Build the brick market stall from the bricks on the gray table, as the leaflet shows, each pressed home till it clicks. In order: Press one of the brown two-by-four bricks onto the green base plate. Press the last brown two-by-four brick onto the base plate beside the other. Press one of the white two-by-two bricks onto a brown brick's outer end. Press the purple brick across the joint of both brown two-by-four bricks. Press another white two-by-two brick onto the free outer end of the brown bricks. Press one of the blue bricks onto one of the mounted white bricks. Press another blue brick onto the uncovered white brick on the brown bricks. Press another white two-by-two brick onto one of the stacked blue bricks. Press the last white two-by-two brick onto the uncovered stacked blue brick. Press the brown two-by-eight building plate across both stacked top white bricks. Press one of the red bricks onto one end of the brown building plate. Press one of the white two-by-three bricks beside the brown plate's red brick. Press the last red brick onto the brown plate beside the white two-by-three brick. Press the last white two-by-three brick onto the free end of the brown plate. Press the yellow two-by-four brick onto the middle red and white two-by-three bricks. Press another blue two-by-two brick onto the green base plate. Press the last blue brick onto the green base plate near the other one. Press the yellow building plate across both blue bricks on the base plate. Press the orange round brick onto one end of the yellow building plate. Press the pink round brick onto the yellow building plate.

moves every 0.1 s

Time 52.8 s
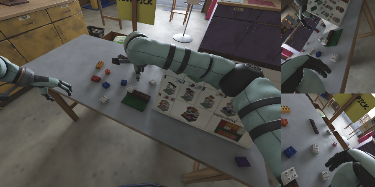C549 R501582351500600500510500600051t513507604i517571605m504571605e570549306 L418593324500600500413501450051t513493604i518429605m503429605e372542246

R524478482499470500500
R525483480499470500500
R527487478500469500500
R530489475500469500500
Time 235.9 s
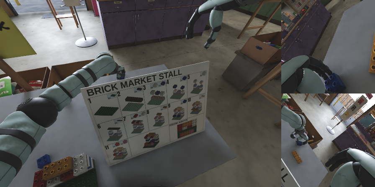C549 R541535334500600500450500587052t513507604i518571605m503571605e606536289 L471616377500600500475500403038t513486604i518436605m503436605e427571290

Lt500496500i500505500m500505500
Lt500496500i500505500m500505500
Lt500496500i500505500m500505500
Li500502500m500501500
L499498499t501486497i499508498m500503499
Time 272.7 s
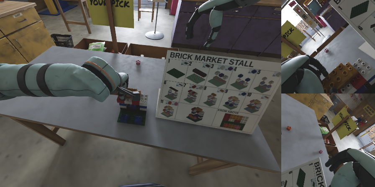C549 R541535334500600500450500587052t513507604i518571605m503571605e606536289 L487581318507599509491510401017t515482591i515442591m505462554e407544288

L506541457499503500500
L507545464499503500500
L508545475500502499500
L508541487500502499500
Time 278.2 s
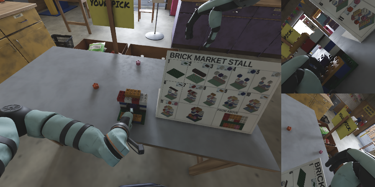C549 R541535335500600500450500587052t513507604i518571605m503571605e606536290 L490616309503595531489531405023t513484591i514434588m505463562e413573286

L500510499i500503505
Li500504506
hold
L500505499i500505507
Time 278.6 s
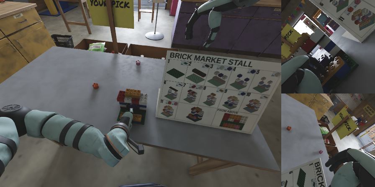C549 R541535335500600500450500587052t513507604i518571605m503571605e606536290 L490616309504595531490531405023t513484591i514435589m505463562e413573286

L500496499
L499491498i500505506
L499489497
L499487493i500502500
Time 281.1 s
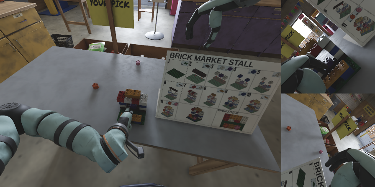C549 R541535334500600500450500587052t513507604i518571605m503571605e606536289 L489610304503596528489528405081t513510603i517411604m503415606e413572286

hold
L504493498t500494501i501505501m500507500
L512482496t500489501i500511501m500512500
L513468499t500485501i500514501m500511500e515488511
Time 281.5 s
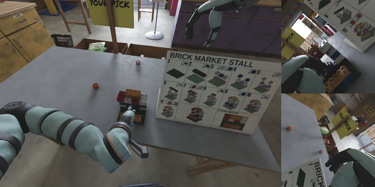C549 R541535334500600500450500587052t513507604i518571605m503571605e606536289 L493604303503596528489528405069t513502604i518420606m503421605e416571287

L508455507499501500500t500488500i500511500m500510500e508472512
L496452517498501500500t500490501m500504500e492466507
L481456526498500500500t500498500i500500499e474470497
L469462533498500500500t500494500i500503500m500502500
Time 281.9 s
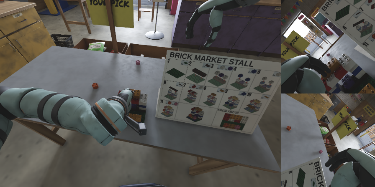C549 R541535334500600500450500587052t513507604i518571605m503571605e606536289 L488585313503597525488525404053t513492605i518427605m503426606e413558289

L463469536498501500500t501481497i500512499m500507499
L460475537498501500500t500497499i500504500m500502499
L459479539498500501500t500507500i500497500
L460484541498500501500m500498501
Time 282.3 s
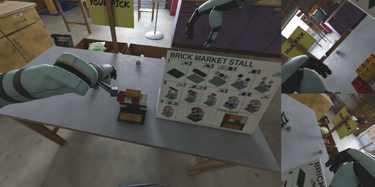C549 R541535334500600500450500587052t513507604i518571605m503571605e606536289 L471575330502598521487521403046t513489604i518431605m503429605e397552281

L460490542497500500500
L462497544497500500500
L465505546497499501500
L469516545496498501500
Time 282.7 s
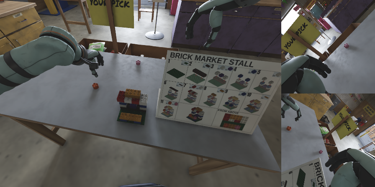C549 R541535334500600500450500587052t513507604i518571605m503571605e607536289 L456574347502599516488516402051t513493605i518429605m503429606e392552277

L475529542495499501500
L480541532494501501500
L481549518493504502500
L481550508494505502500
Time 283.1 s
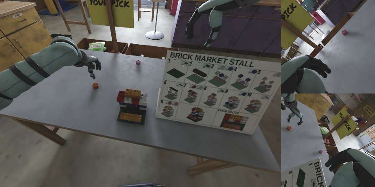C549 R541535334500600500450500587052t513507604i518571605m503571605e606536289 L444594362501600504484504401051t513493605i518429605m503429606e395560278

L480545503496505501500
L481536502497504501500
L485526503
L491515502
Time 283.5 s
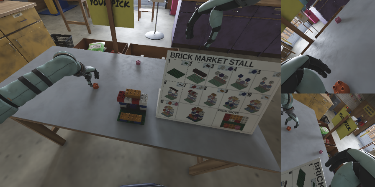C549 R541535334500600500450500587052t513507604i518571605m503571605e607536289 L437609364500600500480500402051t513493605i518429605m503429606e395567276

L497505500
hold
hold
hold
hold
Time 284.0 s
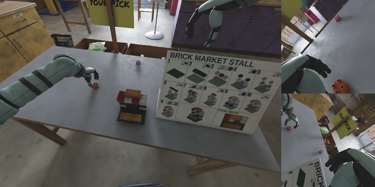C549 R541535334500600500450500587052t513507604i518571605m503571605e606536289 L436610364500600500480500402051t513493605i518429605m503429606e395568276

L500507499t500494500i500505500m500505499
L500515498
L500513498i500505500m500505500
L500507499t500496500i500505500m500505500
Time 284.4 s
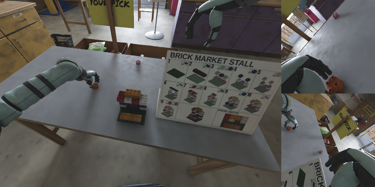C549 R541535334500600500450500587052t513507604i518571605m503571605e607536289 L436615364500600500480500402041t513487605i518434605m503434605e396570275

L500503499t500496500i500505500m500505500
Lt500496500i500505500m500505500
Lt500496500i500505500m500505500
Lt500496500i500505500m500505500
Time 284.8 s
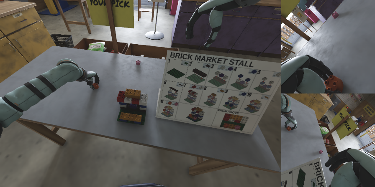C549 R541535334500600500450500587052t513507604i518571605m503571605e606536289 L436616364500600500480500402030t513483605i518440605m503441605e396571275

Lt500496500i500505500m500505500
Lt499500500i500499500m500505500
Lt500495499i500503499m500501499
Lt501484496i500509497m500503498
L500496499t501483495i500510497m500504498
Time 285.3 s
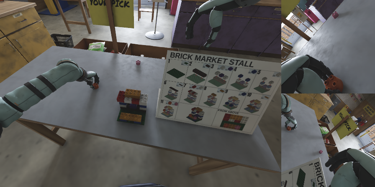C549 R541535334500600500450500587052t513507604i518571605m503571605e606536289 L436616364500600500480500402026t513481604i518442605m503443605e396571275

L502484498t501482495i499511497m500506498
L504471496501502500500t501482495i499512497
L507459487501505500500t502481495
L510454475501509501500t502480494i499514496m501507498
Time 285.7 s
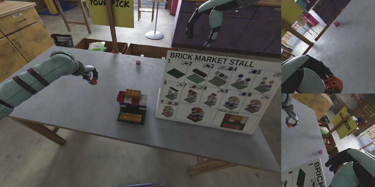C549 R541535334500600500450500587052t513507604i518571605m503571605e606536289 L438602360500600501475501403025t513480604i518443605m503443605e393566275

L514459462502514501500t502477493i499515496m501508498
L517469452503519501500t503475492i499517495m501509497
L518478447503523501500
L519486444502525500500t503474491
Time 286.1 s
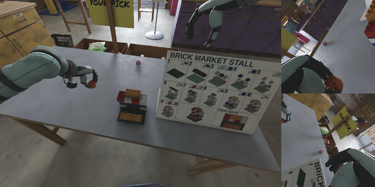C549 R541535334500600500450500587052t513507604i518571605m503571605e607536289 L446590339498600508447506415025t513480604i517443605m503444605e384559266

L521492446502527500500
L522495450502529500500
L523498456502530499500
L524501462502530499500
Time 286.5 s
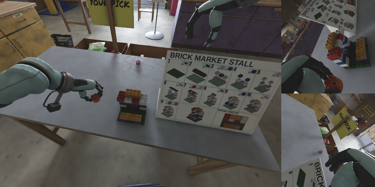C549 R541535334500600500450500587052t513507604i518571605m503571605e606536289 L456589319502599512416509446024t513480604i517443605m503444605e378559259

L527502470502530498500
L530503479503530498500
L535506488503529497500
L538508496502528497500
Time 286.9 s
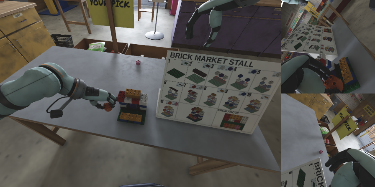C549 R541535334500600500450500587052t513507604i518571605m503571605e606536289 L471592312511598514402513488024t513480604i517443605m503444605e383565263

L535516501502525497500
L529523502502519497500
L517524499502511498500
L506520496501505499500
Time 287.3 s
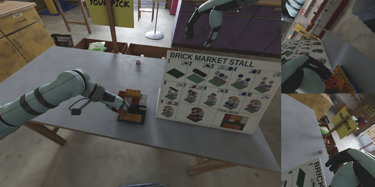C549 R541535334500600500450500587052t513507604i518571605m503571605e606536289 L481602312518598512402516513024t513480604i517443605m503444605e393575270

L500512497
hold
L500499499
hold
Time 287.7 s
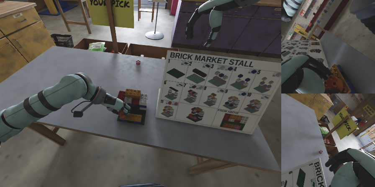C549 R541535334500600500450500587052t513507604i518571605m503571605e606536289 L481604312518598512402516513024t513480604i517443605m503444605e394577270

L500499499
L499502499500501500500t501475491i500517494
L498506500
L499505500
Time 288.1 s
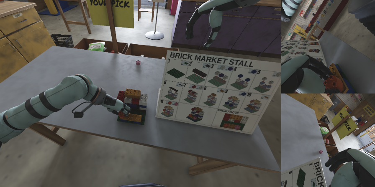C549 R541535334500600500450500587052t513507604i518571605m503571605e606536289 L481606312518598512402516514024t513480604i518443605m503444605e394578270

L500502500
L501500500
L501499500
L502499501
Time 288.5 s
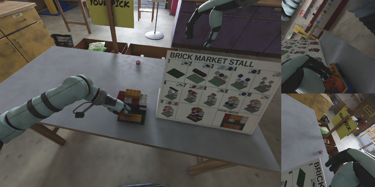C549 R541535334500600500450500587052t513507604i518571605m503571605e606536289 L482607313518598512402516514024t512480604i518443605m503443605e394579270

L502499501499500501500
L503499501497501505500
L504499501494501509500t503475491
L504499502492501512500
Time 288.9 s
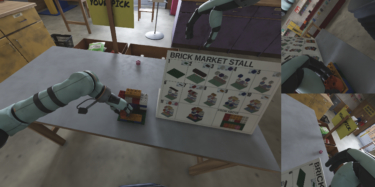C549 R541535334500600500450500587052t513507604i518571605m503571605e606536289 L483607314508600505401508515024t512480604i518443605m503443605e397575274

L503500502492500511500
L502502501495500506500
L501504499
L500507499
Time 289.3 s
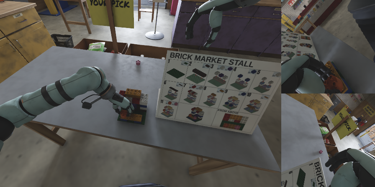C549 R541535334500600500450500587052t513507604i518571605m503571605e606536289 L483608314501600499401501515024t513481604i518444605m504444605e401571279

L499509499
L499507499
hold
hold
hold
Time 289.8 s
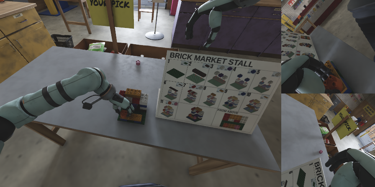C549 R541535334500600500450500587052t513507604i518571605m503571605e606536290 L483609315501600499401501514024t513481604i518444605m504444604e401572279

L499501499t501486497i500508498m500504499
L499497499t500501500i500501500m500501500
L500497499i500499500m500499500
Lt500501500i500499500m500499500
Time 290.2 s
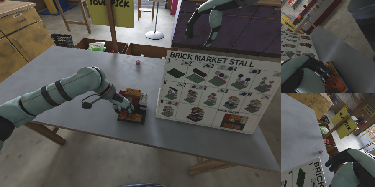C549 R541535334500600500450500587052t513507604i518571605m503571605e606536289 L483608314500600498401501515028t513483604i518443605m503444605e401571279

L499497498t500501500i500498500m500498500
L499495498t500502500i500498500m500497500
L497485498503498497500t500507500i500491500m500490500
L493474497505496494500t500509500i500488500m500487500e487498491
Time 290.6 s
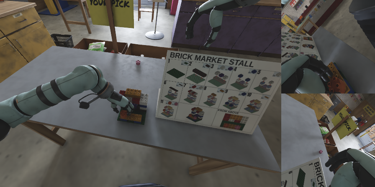C549 R541535334500600500450500587052t513507604i518571605m503571605e606536289 L482603314504600502401503513039t513488604i518436605m503436605e400570278

L486465496506491493500m500490500
L479459498505486494500
L474459506503481497500t500501500
L474462517500476500500
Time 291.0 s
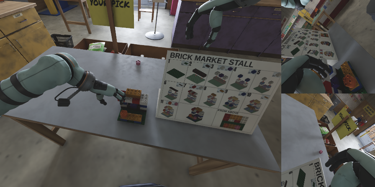C549 R541535334500600500450500587052t513507604i518571605m503571605e607536289 L473587316508599510401509488051t513493604i518429605m503429605e389564272

L481470532497476502500
L488478544495478503500
L496486549494481503500
L502492548495485502500
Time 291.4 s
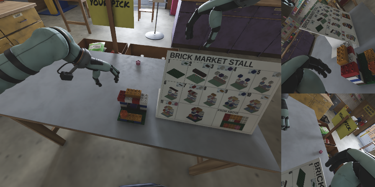C549 R541535334500600500450500587052t513507604i518571605m503571605e606536289 L468578335502600503410503457051t513493604i518429605m503429605e392554276

L504496541496489502500
L505498531498492502500
L504498516499496501500
L501499504
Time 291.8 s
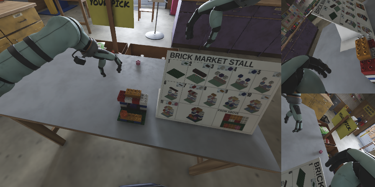C549 R541535334500600500450500587052t513507604i518571605m503571605e606536289 L469577346501600499414500449051t513493604i518429605m503429605e401551283

L500500499501500500500
hold
L500499499
B503505494
